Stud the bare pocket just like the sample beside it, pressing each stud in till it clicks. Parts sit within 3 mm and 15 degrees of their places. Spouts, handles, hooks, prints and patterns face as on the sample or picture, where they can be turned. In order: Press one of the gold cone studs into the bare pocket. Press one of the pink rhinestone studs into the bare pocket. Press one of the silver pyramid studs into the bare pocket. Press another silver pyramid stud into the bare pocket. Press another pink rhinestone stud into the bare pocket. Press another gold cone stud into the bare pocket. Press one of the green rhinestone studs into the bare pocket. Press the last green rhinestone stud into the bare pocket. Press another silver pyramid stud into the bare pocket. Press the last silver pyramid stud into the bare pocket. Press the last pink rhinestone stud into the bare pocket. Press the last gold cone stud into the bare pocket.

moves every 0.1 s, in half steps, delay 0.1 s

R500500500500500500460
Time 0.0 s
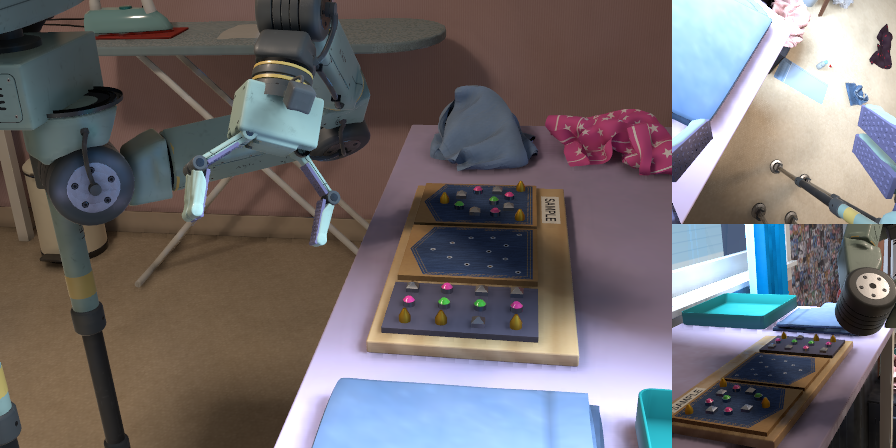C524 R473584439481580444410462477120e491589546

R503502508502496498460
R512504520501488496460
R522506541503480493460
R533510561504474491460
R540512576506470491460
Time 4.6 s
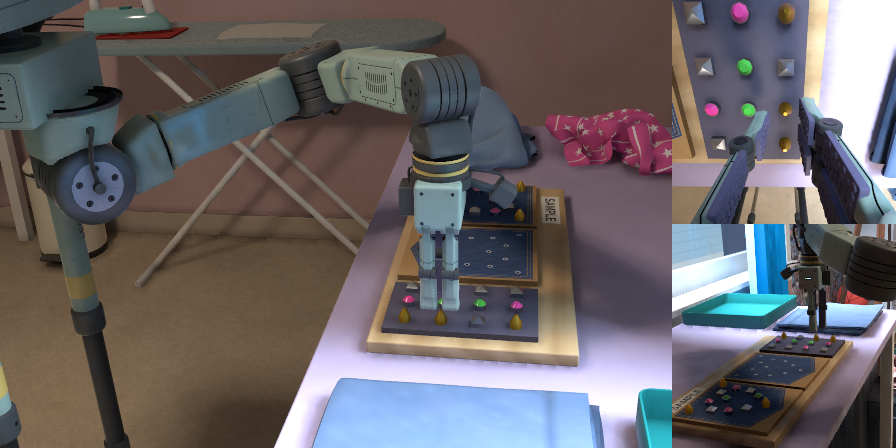C524 R523619470500600500479500402026e487573551

hold
R500502500
R500516500
R502530500
R502532500
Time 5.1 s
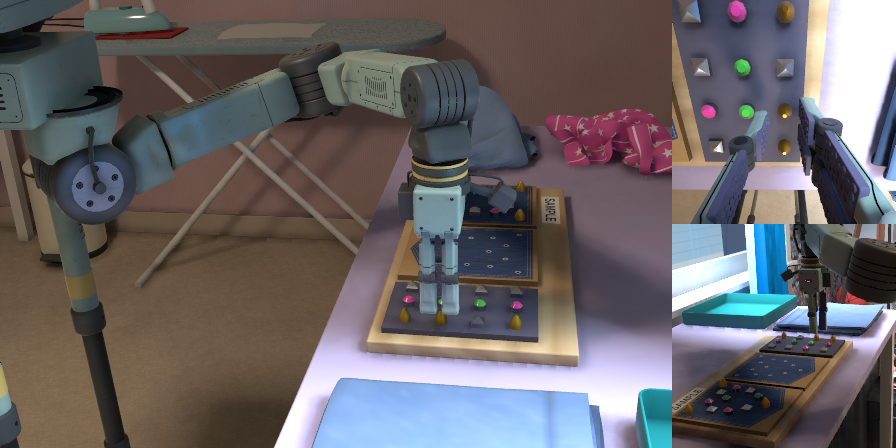C524 R523622470500600500479500402026e487575552

R500524500
R500514500
R500508500500500500473
hold
R500500500
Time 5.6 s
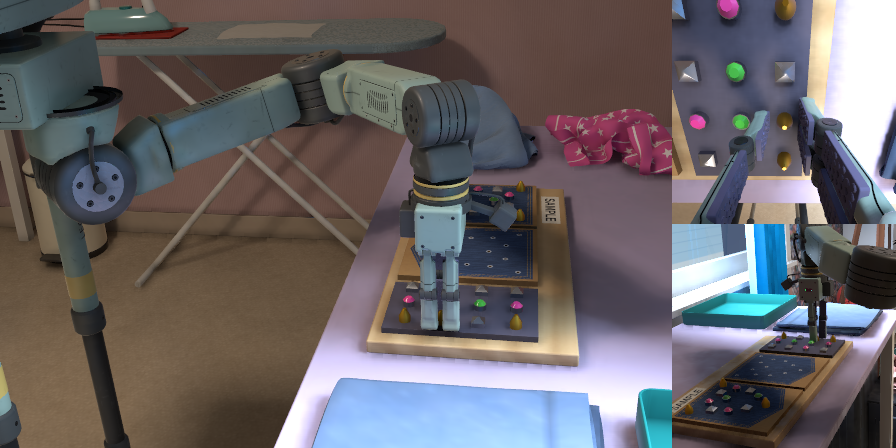C524 R523626470500600500479500402021e487577552

hold
hold
hold
R500496500
R500488500
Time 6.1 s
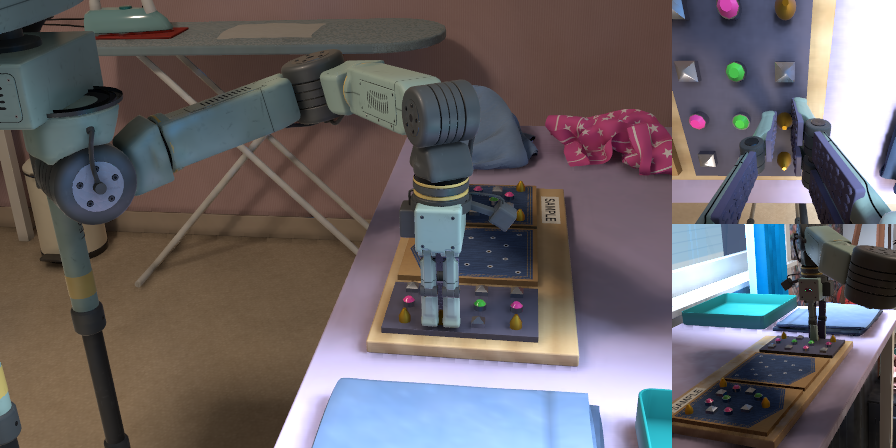C524 R523626470500600500479500402012e487576552

R500480500
R503472504
R508468513
R518472529
R529480548
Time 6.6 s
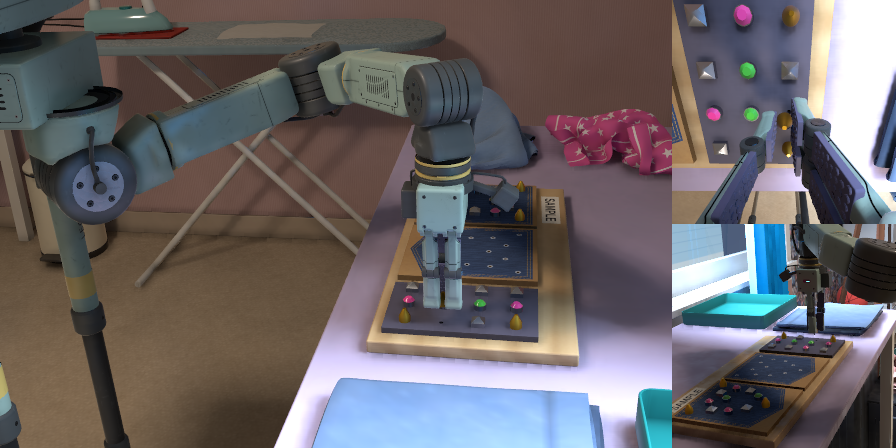C524 R525619473500600500479500402012e486573553

R540488566
R547496579
R552500586e472484538
R552500584e473478531
R552498586
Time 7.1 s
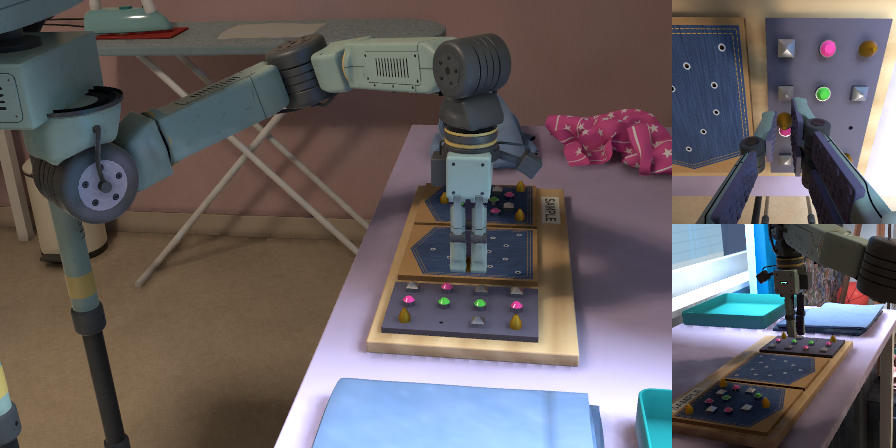C524 R537618493500600500479500402012e480571562

R550500584
R552502584
R552500584
R552500584
R550502582
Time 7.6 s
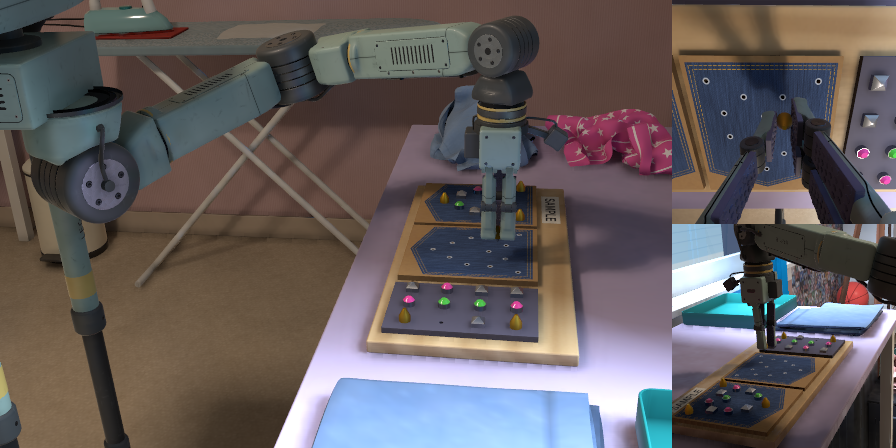C524 R550618516500600500479500402012e477572566

R544504573
R538506562
R526510544
R516512523
R508508511
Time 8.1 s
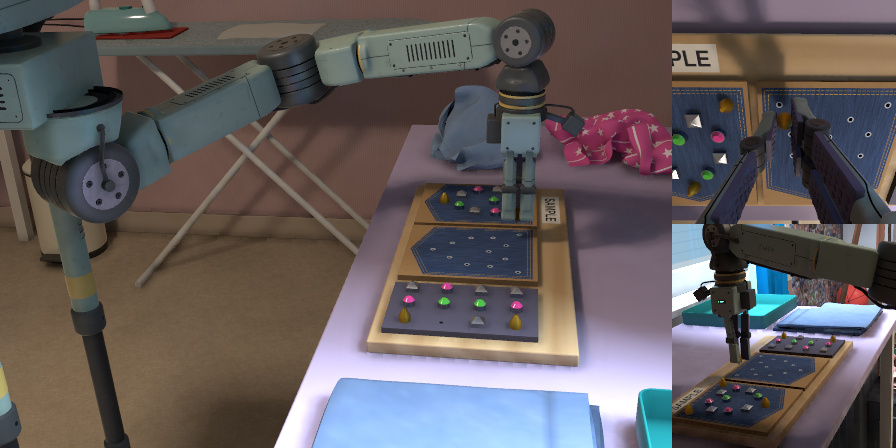C524 R559620530500600500479500402012e477574566

hold
hold
hold
R500512498
R502526498
R502528498
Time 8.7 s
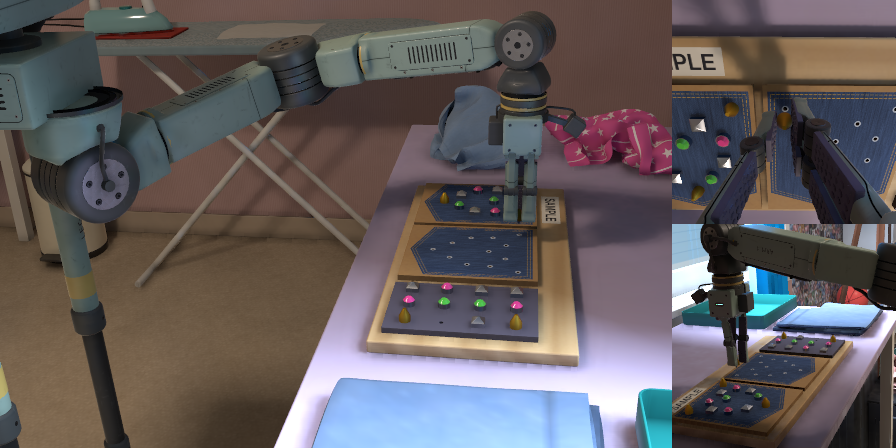C524 R559622530500600500479500402012e477575567

R500522500
R500518500
R500520500
R500520500
R500526500
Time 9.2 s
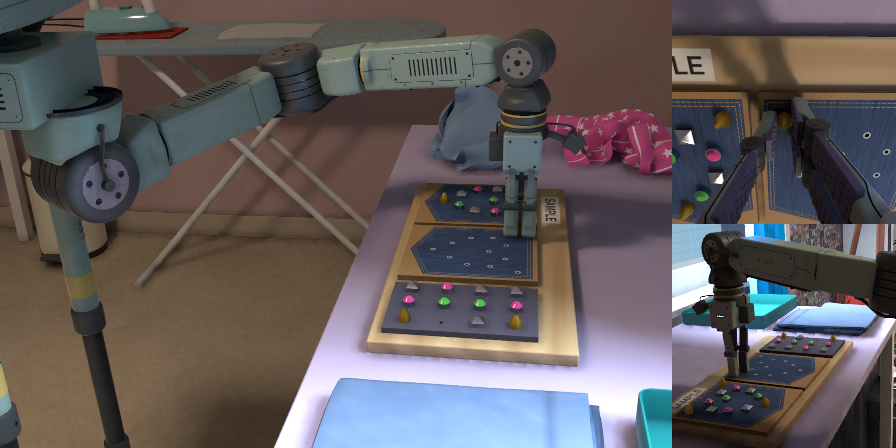C524 R559626530501600500479500402012e477577567

R500528500
hold
hold
hold
R500514500
R500506498
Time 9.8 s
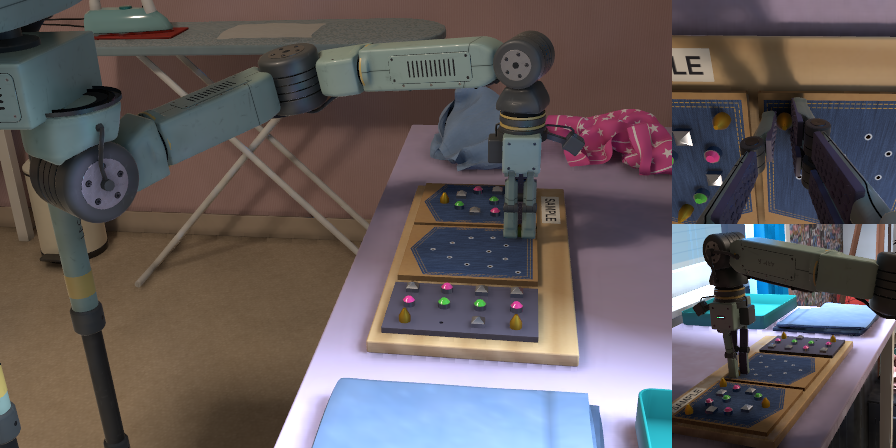C524 R559627530501600500479500402012e477577567

R500500498
R500496498
R500494498
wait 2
R500494500498500500510
R500494500498500500508
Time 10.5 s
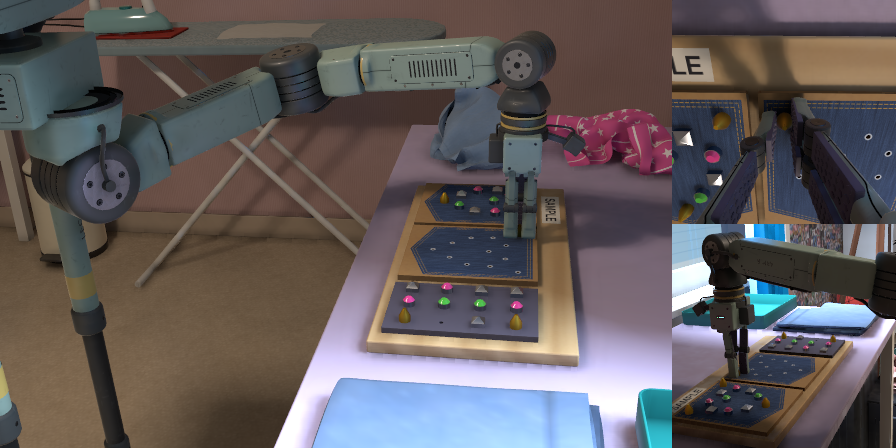C524 R559627530500600500479500402012e477577567

R500494498500500500500
hold
R500496500
R498486502
R498476498
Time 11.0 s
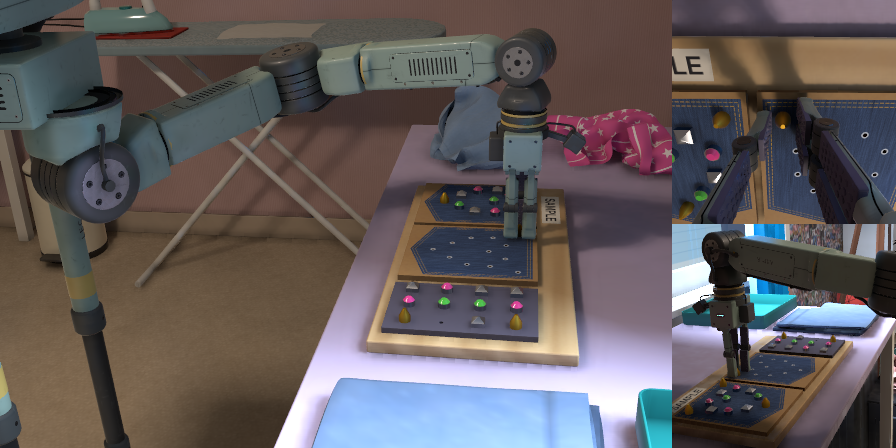C524 R559625530500600500479500402021e477576567

R495472495
R486474480500500500504
R471480465
R456488447
R445492431
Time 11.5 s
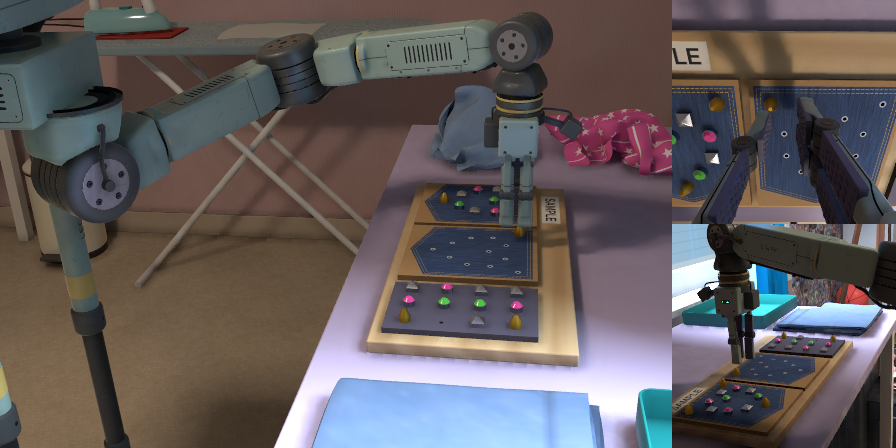C524 R555619525501600500479500402024e476573567

R437496420
R434500418
R434502418e505504495
R434500416e508502490
R440502426
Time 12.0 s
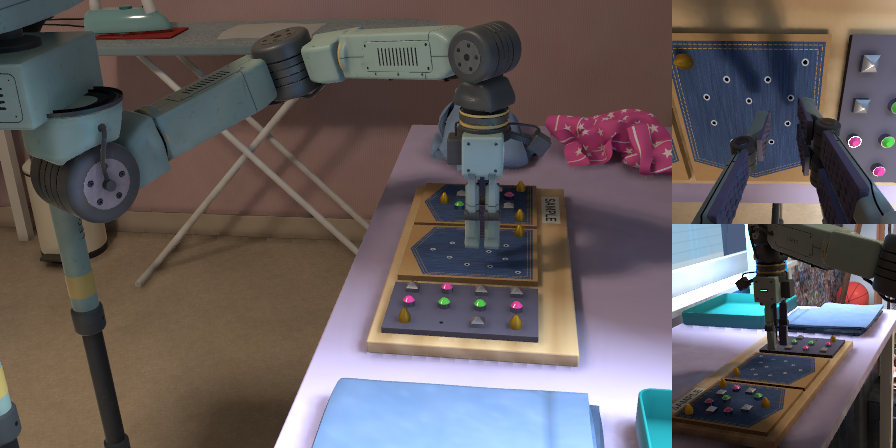C524 R538618503501600501479501402024e476571567

R447504432
R458506447
R474506468
R487506486
R495504495
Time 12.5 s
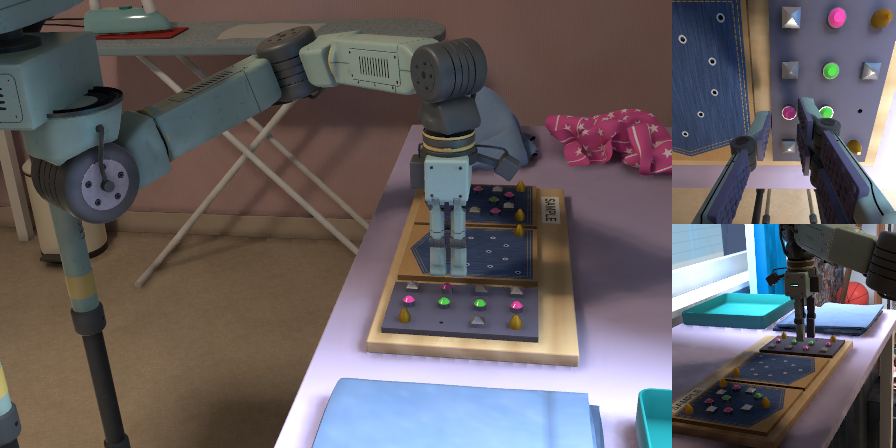C524 R527619490501600500479501402024e478570564

R500502498
hold
hold
R502514500
R502528500
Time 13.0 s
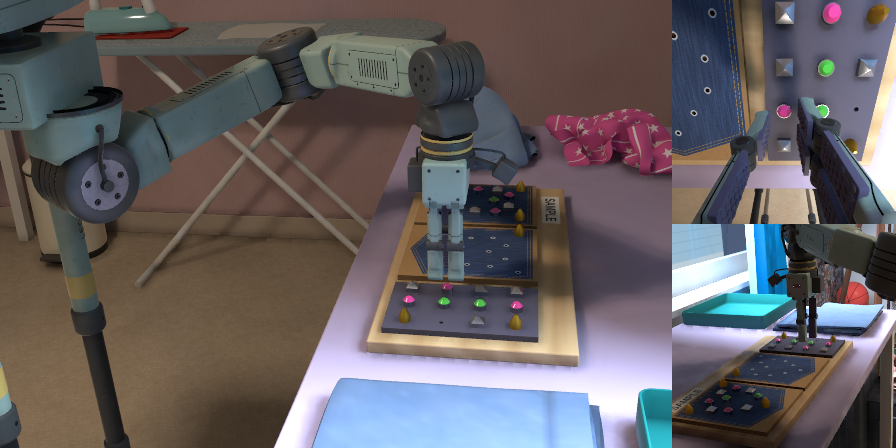C524 R527621489500600500479500402024e478571564

R500530500
R500524502
R500514502
R500508500500500500475
R500502500
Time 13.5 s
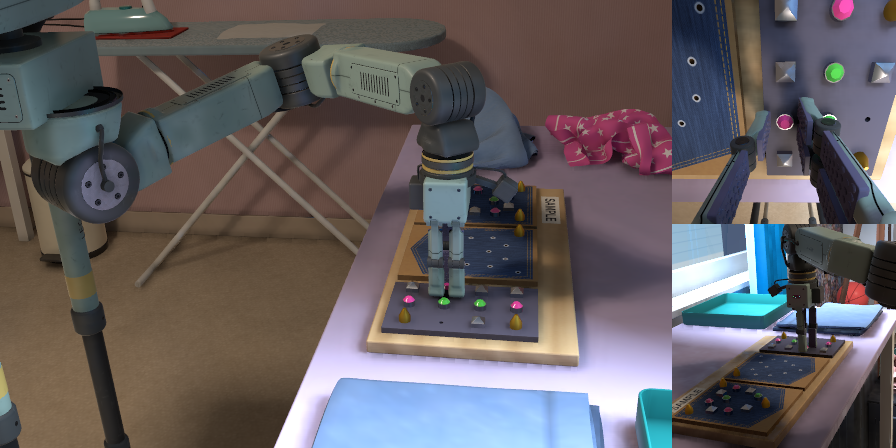C524 R527626490500600500479500402023e478574565

R500498500
hold
hold
hold
R500498500
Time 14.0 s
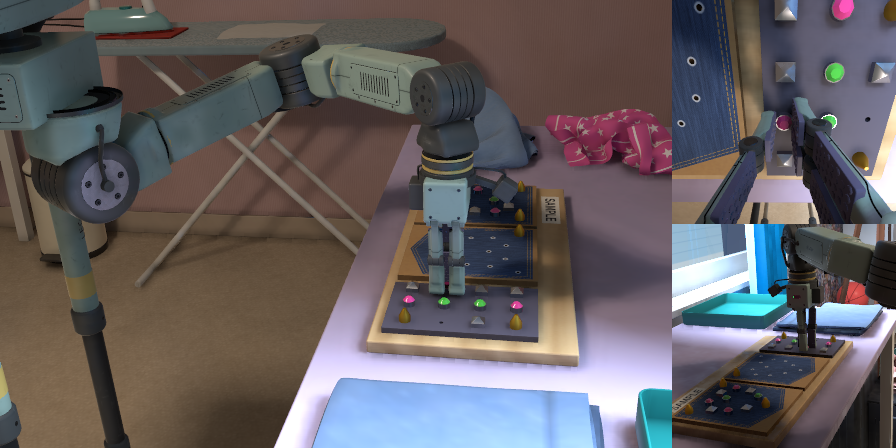C524 R527626490500600500479500402014e478573565

R500490500
R500480500
R501470506
R504468513
R513474536
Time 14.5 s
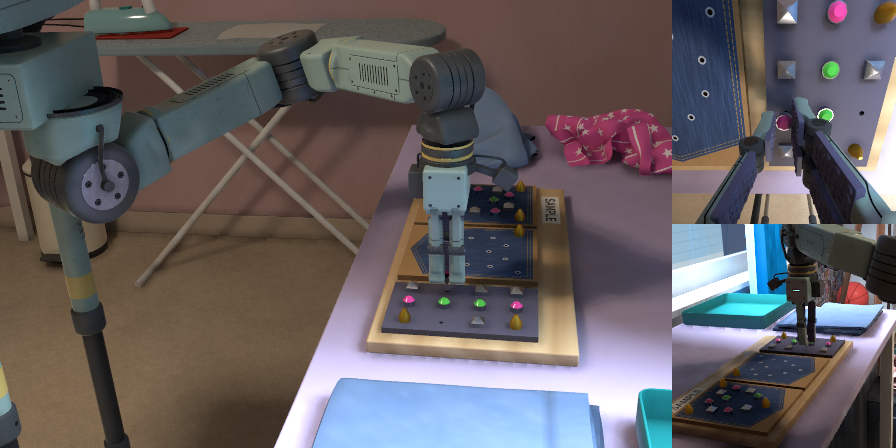C524 R528620491500600500479500402014e477571565

R521482557
R529488580
R534494596
R535498603
R535502601
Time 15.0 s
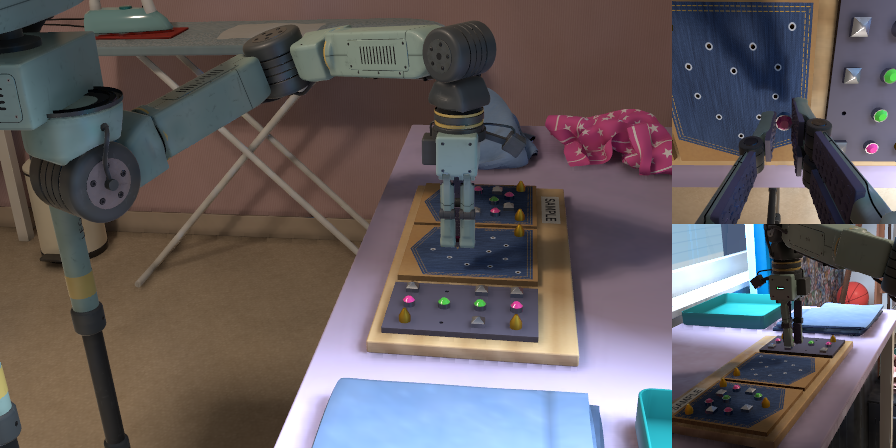C524 R535617512500600500479500402014e470571573

R533506592
R528508578
R520510555
R510510531
R504506513
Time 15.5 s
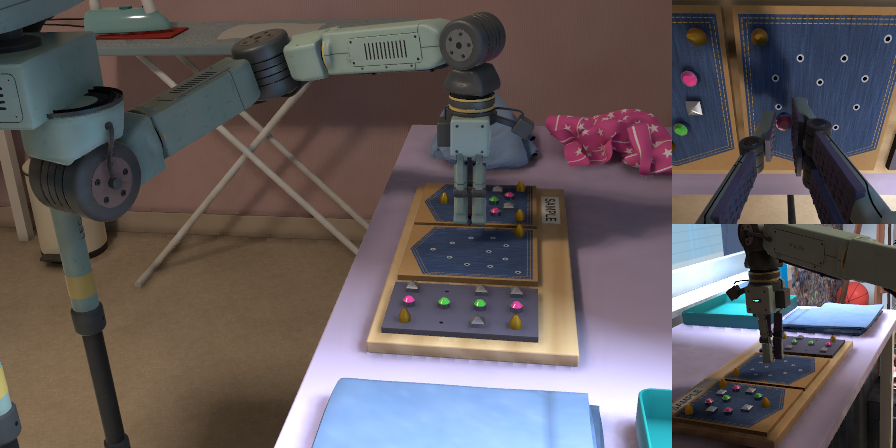C524 R541620529500600500479500402014e466573578

R501502504
hold
hold
R502514498
R503528495
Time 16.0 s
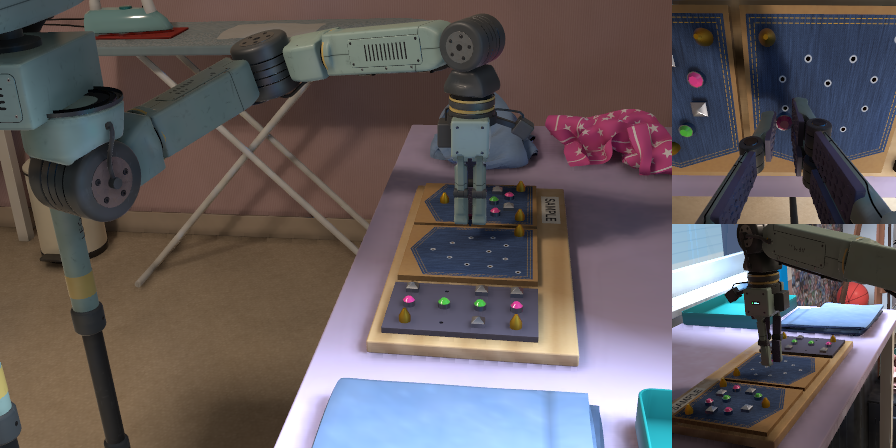C524 R541621530500600500479500402014e466574578

R502530498
R500520500
R500518500
R500520500
R500522500
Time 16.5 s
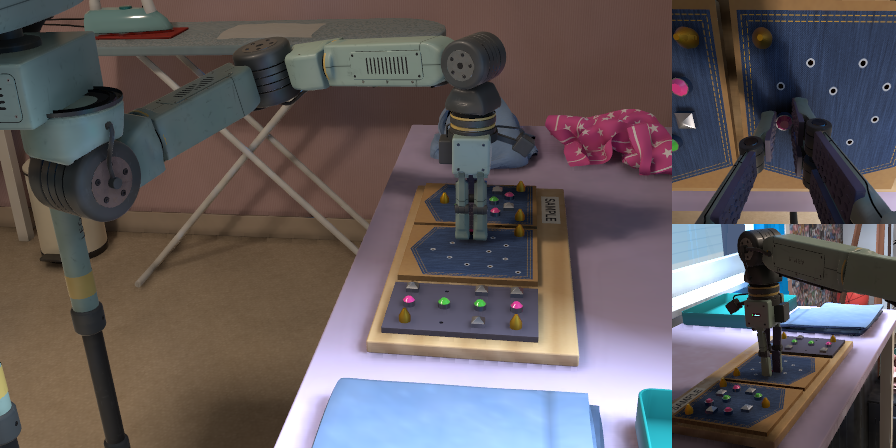C524 R541626530500600500479500402014e466576579

R500526500
R500528500
hold
hold
R502514498e500514502
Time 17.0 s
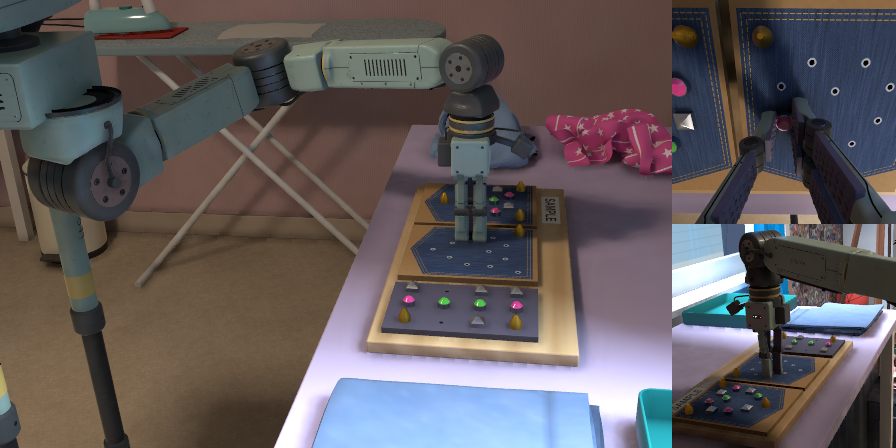C524 R541627530501600501479501402013e466577579

R500506498
R500500498
R500496498
hold
R500494498
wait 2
R500494498498500500510
R500494498498500500507
